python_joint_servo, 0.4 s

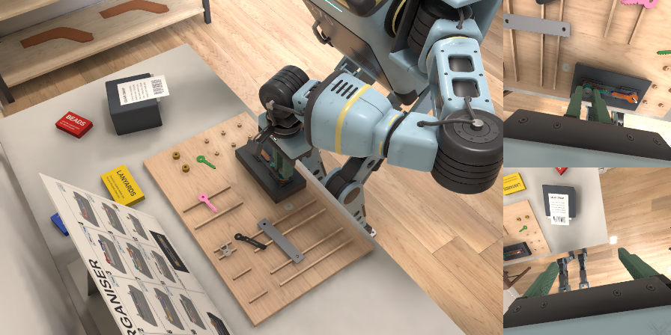R joints 161 49 -94 103 122 -108 59, 438 -249 339, 0 0 -100, 0 -100 0, 110. L joints 129 54 -100 126 92 -85 72, 417 224 74, 0 1 -100, 1 -100 -1, 18. Torso joints 336. Base. Camera 800 732 860, -33 -54 -78, -84 55 -3
right.servo_j([2.806, 0.847, -1.645, 1.799, 2.121, -1.882, 1.023])
right.gripper.move(0.110)
left.servo_j([2.258, 0.945, -1.741, 2.206, 1.597, -1.480, 1.262])
left.gripper.move(0.018)
torso.move(0.336)
base.move(0.000, 0.000, 0.000)

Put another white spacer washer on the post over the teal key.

left.servo_j([2.247, 0.942, -1.745, 2.205, 1.583, -1.472, 1.265])
left.gripper.move(0.013)
